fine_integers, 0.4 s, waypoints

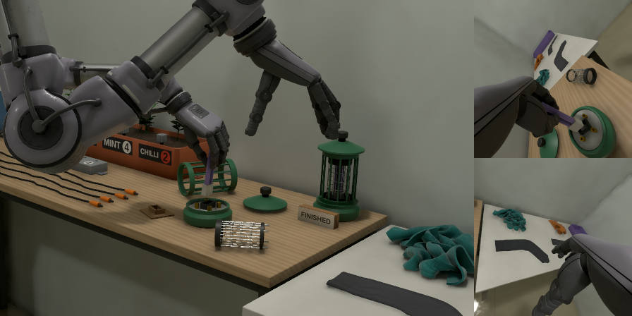R 452 -217 1140, 0 0 -100, 100 0 0, 96, tips 15 -12 123, 26 105 124, 5 106 125, -16 106 122, -40 102 103. L 379 314 943, 25 12 -96, -73 67 -10, 5, tips 15 -42 121, 22 -61 124, 5 -62 125, -12 -57 122, -30 -58 109. Base. Camera 239 -1232 1362, 13 96 -25, 99 -12 4
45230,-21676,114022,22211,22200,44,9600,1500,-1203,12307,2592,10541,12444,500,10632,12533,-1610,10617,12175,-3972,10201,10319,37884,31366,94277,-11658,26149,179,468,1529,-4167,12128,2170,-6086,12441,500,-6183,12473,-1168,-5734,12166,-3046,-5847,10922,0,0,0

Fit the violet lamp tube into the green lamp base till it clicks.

45232,-21668,114024,22212,22202,45,9600,1499,-1201,12307,2591,10539,12445,500,10631,12533,-1610,10615,12175,-3972,10200,10320,37810,31533,94003,-11686,26013,-310,0,2029,-6967,10628,1978,-3963,11523,500,-4817,11809,-1185,-5726,12168,-3085,-5834,10924,-5,-3,-4
